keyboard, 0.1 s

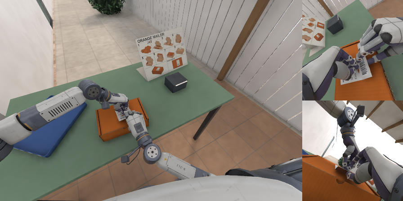R -125 522 332, -48 49 73, -19 -87 46, 13, tips 16 27 124, 15 66 125, 7 44 74, -10 40 65, -22 39 59. L -148 543 373, 3 99 -13, -80 -6 -60, 0, tips 15 -44 121, 24 -45 124, 4 -45 122, -12 -46 119, -27 -53 109. Base. Head -13 50. Camera 1411, 0 77 64, 100 0 0

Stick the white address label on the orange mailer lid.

R> d1 s2 x1 L> thumb 1 1 2 index 0 -1 1
